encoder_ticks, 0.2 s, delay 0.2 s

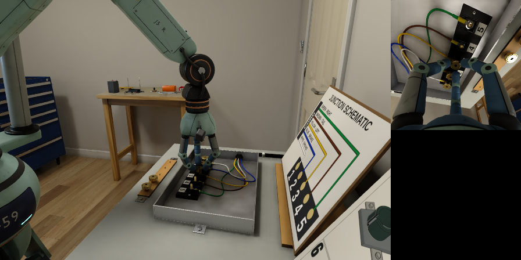R joints -27 37 96 -5 41 -139, 462 240 46, 0 0 -100, -98 19 0, 23, tips 0 -20 147, 17 10 146, -17 10 146. Torso joints 290. Base. Camera 622 -348 343, -26 91 -31, 96 26 -3
1745,2467,3138,1996,2517,465,23,0,-20,147,17,10,146,-17,10,146,290,0,0,2048

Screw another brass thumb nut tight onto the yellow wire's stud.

1744,2472,3141,1991,2508,151,23,0,-20,147,17,10,146,-17,10,146,290,0,0,2048
